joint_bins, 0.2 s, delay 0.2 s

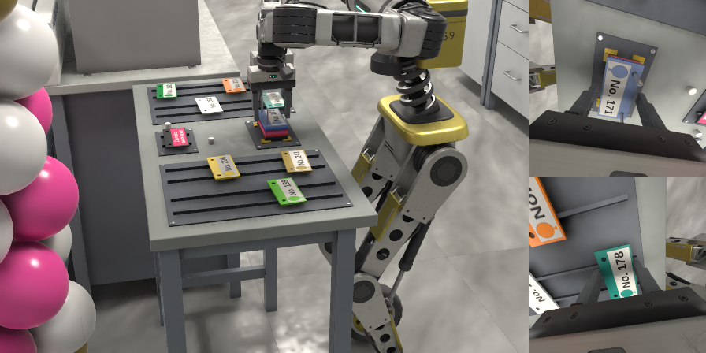R joints 95 62 -114 138 -102 75 -13, 288 -208 20, 0 0 -100, -100 0 0, 55. L joints 101 13 -108 111 -85 72 5, 331 -3 50, 0 0 -100, 100 -1 0, 67. Torso joints 398. Base. Camera 678 1692 765, -17 -87 -46, -98 20 -1

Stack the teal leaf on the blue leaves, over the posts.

140 129 131 131 142 134 127 114 136 133 136 131 138 135 124 156 128 128 128 128
